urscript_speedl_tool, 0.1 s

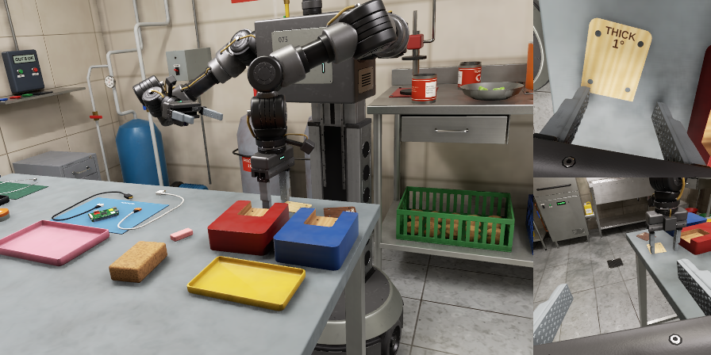R -197 218 1257, 78 19 -59, -58 -12 -81, 110. L -8 371 950, 0 100 0, -55 0 -83, 66. Camera 389, -3 31 95, 100 8 0

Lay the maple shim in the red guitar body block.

speedl(in_tool([0.000, 0.000, 0.000, 0.00, 0.00, 0.00]), a=5) # right
rq_move(0) # right
speedl(in_tool([0.048, -0.043, -0.015, 0.00, 0.00, 0.00]), a=5) # left
rq_move(102) # left
